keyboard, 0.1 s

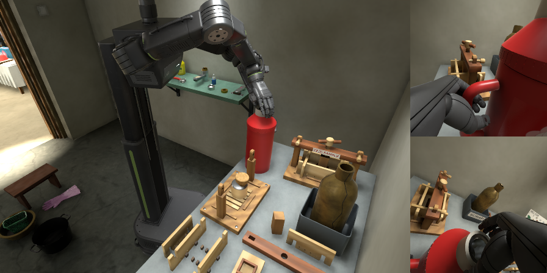R 217 468 873, 0 100 1, 42 1 -91, 81, tips 13 -9 104, 18 87 105, 4 88 105, -11 88 102, -23 84 88. L 254 627 942, -37 67 -65, -87 0 50, 12, tips 13 -27 104, 18 -51 106, 3 -52 105, -10 -52 102, -23 -54 92. Base. Camera 769, -3 56 83, 100 5 0

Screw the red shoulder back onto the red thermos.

R> a1 q11 L> x1
